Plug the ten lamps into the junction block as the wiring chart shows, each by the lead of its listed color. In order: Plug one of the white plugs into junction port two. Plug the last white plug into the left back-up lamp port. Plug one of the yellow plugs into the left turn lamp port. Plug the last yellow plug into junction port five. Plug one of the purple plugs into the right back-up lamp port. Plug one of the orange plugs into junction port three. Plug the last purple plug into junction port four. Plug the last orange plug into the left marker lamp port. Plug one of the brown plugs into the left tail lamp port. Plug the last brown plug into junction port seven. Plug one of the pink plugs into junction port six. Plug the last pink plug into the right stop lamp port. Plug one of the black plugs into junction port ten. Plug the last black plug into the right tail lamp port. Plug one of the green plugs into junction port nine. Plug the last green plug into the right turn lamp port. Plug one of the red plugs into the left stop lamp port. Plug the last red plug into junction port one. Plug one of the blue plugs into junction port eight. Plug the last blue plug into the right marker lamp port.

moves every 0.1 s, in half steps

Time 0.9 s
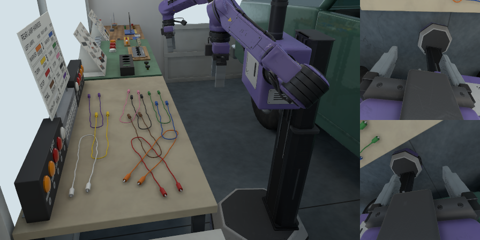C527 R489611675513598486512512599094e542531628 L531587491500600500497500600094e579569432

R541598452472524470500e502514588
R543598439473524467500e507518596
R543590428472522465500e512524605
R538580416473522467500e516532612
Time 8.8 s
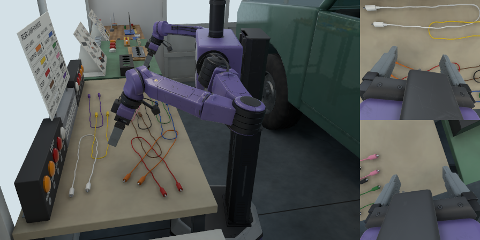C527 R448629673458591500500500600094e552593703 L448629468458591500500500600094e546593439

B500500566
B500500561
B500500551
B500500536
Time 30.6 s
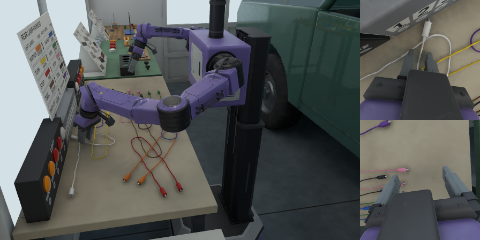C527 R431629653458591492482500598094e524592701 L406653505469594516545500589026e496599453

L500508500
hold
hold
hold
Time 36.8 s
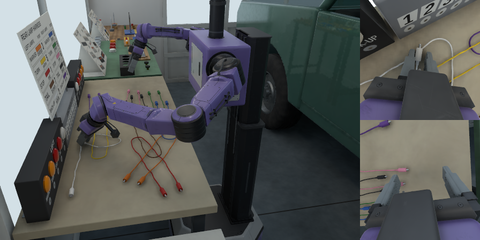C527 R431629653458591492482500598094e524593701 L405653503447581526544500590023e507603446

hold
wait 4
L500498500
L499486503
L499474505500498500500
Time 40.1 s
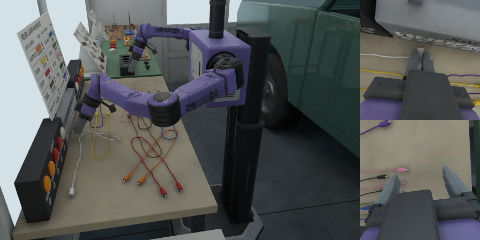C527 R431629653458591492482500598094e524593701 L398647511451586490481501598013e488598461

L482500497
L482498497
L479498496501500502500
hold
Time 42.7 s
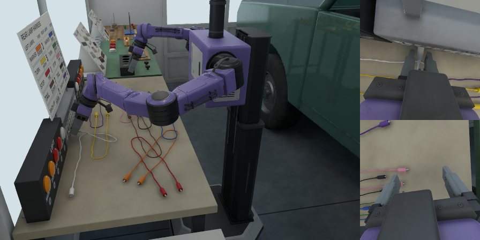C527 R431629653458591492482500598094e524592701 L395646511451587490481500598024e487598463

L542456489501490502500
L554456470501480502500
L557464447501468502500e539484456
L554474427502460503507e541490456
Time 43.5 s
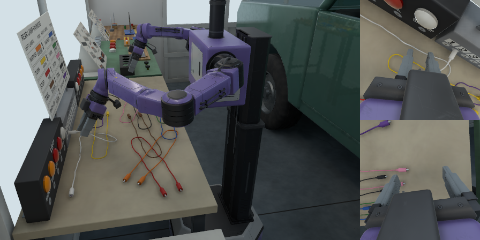C527 R431629653458591492482500598094e524593701 L411637490455585473445497584031e498592450

L525502398501452502500e534498475
L522506398501452502500e532502479
L520506397499452503500
L517506396500454504500
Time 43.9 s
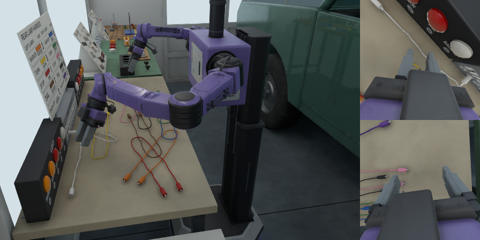C527 R431629653458591492482500598094e524592701 L415638473463585462424496565031e504592446

L512508397499454505500
L511508398499454505500
L507510400498454504500e509502495
L506510398499454503500e503506498
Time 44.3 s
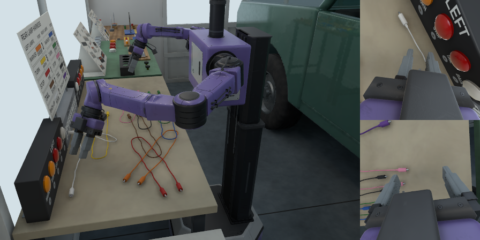C527 R431629653458591492482500598094e524592701 L416640456472584453410494543031e507591444

L505512399499452503500e498506501
L503512400499454503500e495504503
L503512407498456504500
L502510417498460504500
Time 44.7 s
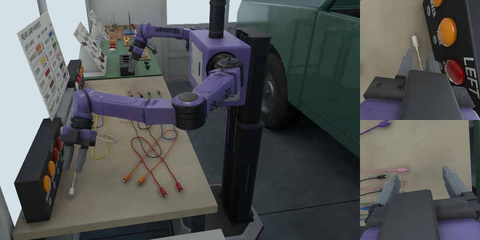C527 R431629653458591492482500598094e524593701 L417642439484583447402492518031e506592445

L502508433497468502500
L502506452498478501500
L500502472498488501500
hold
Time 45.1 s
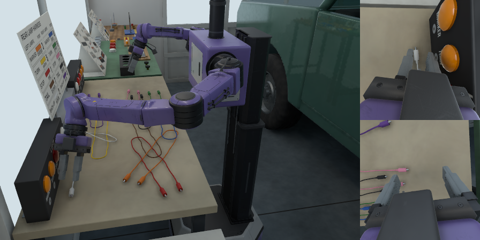C527 R431629653458591492482500598094e524593701 L417643431490583444400492505031e505592446

hold
L500500500
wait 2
L500518500
L500534500
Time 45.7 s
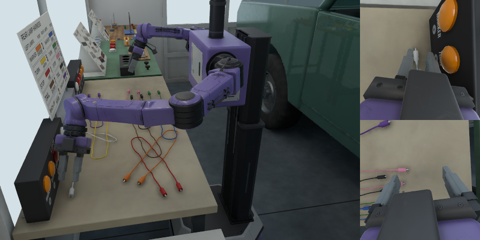C527 R431629653458591492482500598094e524593701 L417644431490582444400491505031e504592446

L500548500
L500550500e498520504
L501542502e498522504
L501530502
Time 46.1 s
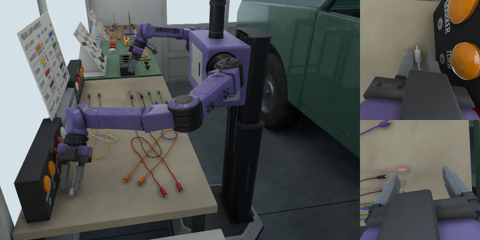C527 R431629653458591492482500598094e524593701 L417652431490582444400492505031e504595446

hold
hold
hold
hold
L502500499500500500470
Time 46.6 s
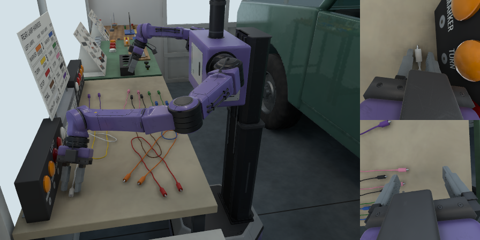C527 R431629653458591492482500598094e524593701 L417653431490582444400491505031e504596446

hold
hold
hold
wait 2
L498494501
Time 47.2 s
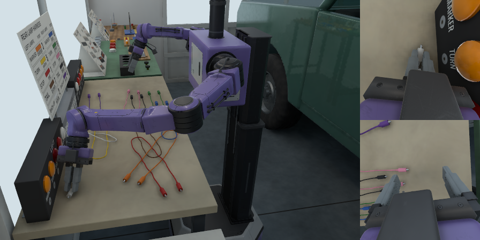C527 R431629653458591492482500598094e524593701 L417653431490582444400491505012e504596446

L500480504
L500466512500508500500
L503458521500520500500
L505456535501532497500
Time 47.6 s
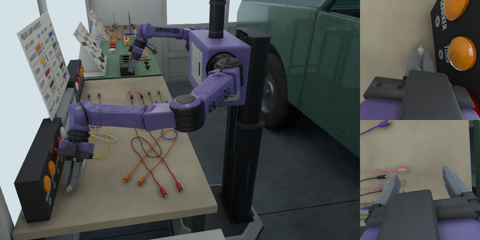C527 R431629653458591492482500598094e524593701 L417648433487582445401491511012e505594445

L507456547501540497500
L507458559500546496500
L507462566498548497500
L506468569498548497500e525494487
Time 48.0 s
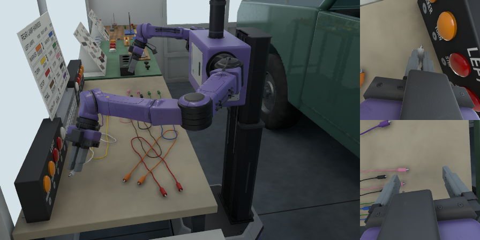C527 R431629653458591492482500598094e524593701 L418641443474582449407494537012e511591442

L506474571498548497500e522498489
L505476574501548497500e518498491
L502480576500550496500e515500493
L500482577498550497500
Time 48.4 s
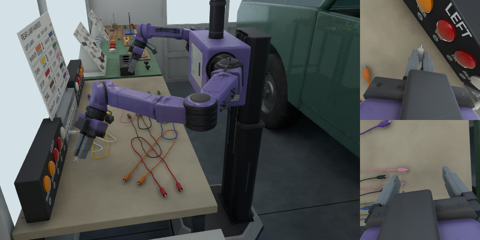C527 R431629653458591492482500598094e524593701 L419637456462583458422496562012e514591440

L496488579498550497500
L495492580499548498500
L490496581499548498500
L485502579499550498500
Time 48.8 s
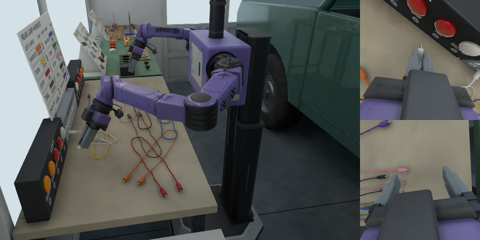C527 R431629653458591492482500598094e524593701 L418636469453583469442497581012e514591440

L479508578497550499500e485510507
Re503500501 L472516573497550499500e482514509
L466526567497550499500e476522514
L459534553497544499500
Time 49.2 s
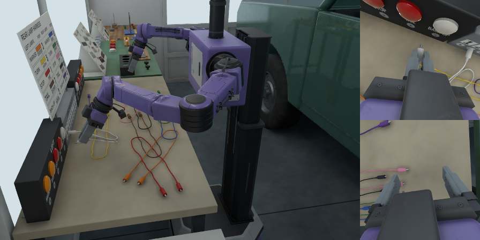C527 R431629653458591492482500598094e524593701 L413639481447583482468500595012e511592442

L454542537499536498500
L453542519500522500500
L456536505500512500500
L467526499
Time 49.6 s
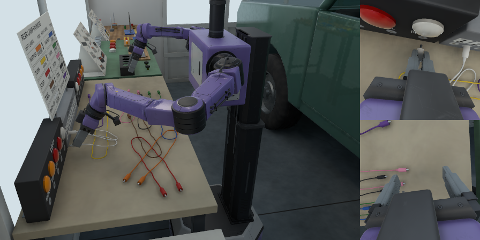C527 R431629653458591492482500598094e524592701 L405645484445583489481500598012e507596445

hold
hold
hold
hold
L493500497
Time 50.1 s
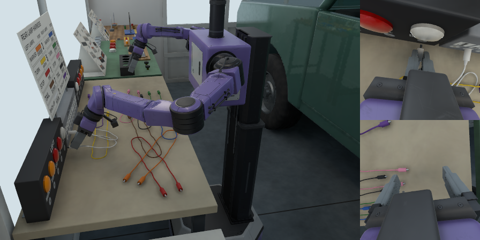C527 R431629653458591492482500598094e524592701 L404646484445583489481500598012e505596446

L486498497
L479498496
L475498497
L471500494
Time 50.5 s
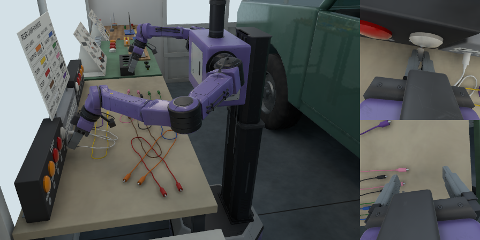C527 R431629653458591492482500598094e524592701 L401646484446583489481500598012e503596447

L468500494
L470500493
hold
L480500494499500505500
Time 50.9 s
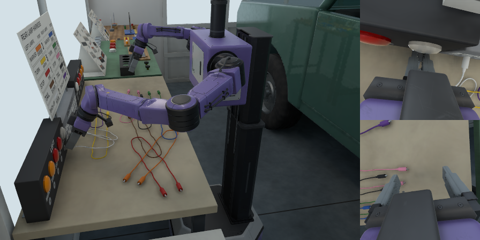C527 R432628653458590492482500598094e524592701 L400646483447584490481500598012e501596449

hold
L478500495
hold
L480500494
L485500495
L496500498e512510493
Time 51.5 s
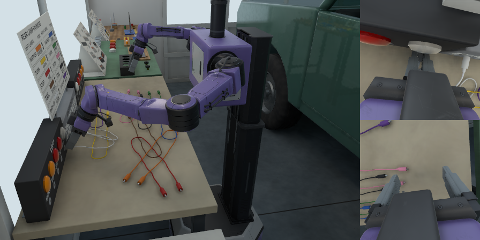C527 R431628653458590492482500598094e524592701 L400646483447584489481500598012e501596449

L502500499e514510492
L503500501e510508494
L503500501499500503511e505502497
Le502502499
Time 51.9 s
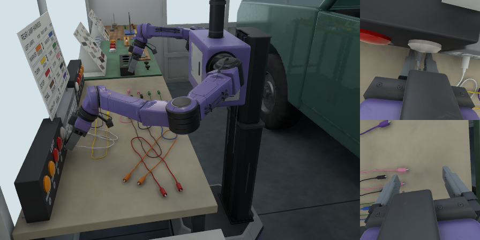C527 R431629653458591492482500598094e524592701 L400646484445583489481500598023e502597448

hold
R499500498 L501500497
hold
R500500500 L500500500
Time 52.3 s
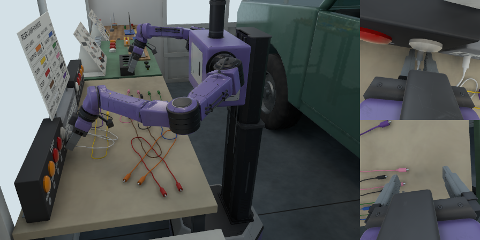C527 R431629653458591492482500598094e524592701 L400646483445583489481500598023e503597447

hold
hold
hold
hold
L512484504
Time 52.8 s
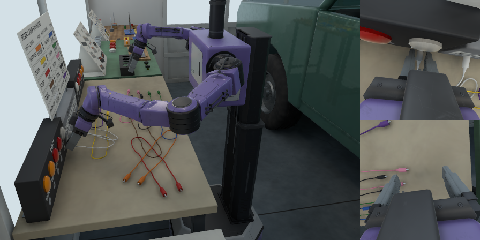C527 R431629653458591492482500598094e524592701 L400646483445583489481500598023e503597448

L524468509500502500500
L538458524500510500500
L541460541502522499500
L534468561502534499500
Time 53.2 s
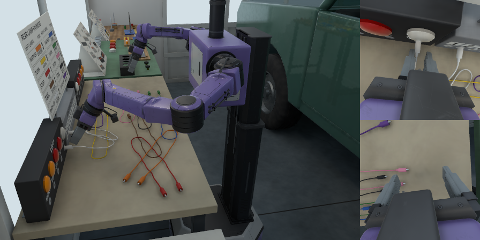C527 R431629653458591492482500598094e524592701 L405641487444583492486500599023e506595445

L524480574501542497507
L516490584501546497500
R500500500 L509494588501548497500e483504510
L503496590499550498500e475510517
